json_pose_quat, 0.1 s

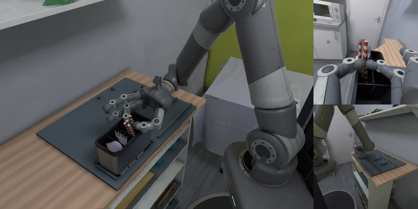R 461 -108 155, 59 78 -22, 81 -58 8, 0, tips 0 -13 158, 30 94 176, 0 9 160, -30 95 176. Base. Camera 404 475 681, -3 -80 -60, -100 2 2
{"arm": {"position": [0.461, -0.108, 0.155], "rotation": [0.255, -0.682, -0.378, -0.571], "gripper": 0.000, "thumb": [0.000, -0.013, 0.158], "index": [0.030, 0.094, 0.176], "middle": [0.000, 0.009, 0.160], "ring": [-0.030, 0.095, 0.176]}, "base": [0.000, 0.000, 0.000]}

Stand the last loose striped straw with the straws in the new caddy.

{"arm": {"position": [0.460, -0.108, 0.155], "rotation": [0.254, -0.683, -0.378, -0.571], "thumb": [0.000, -0.009, 0.155], "middle": [0.000, 0.004, 0.157]}}
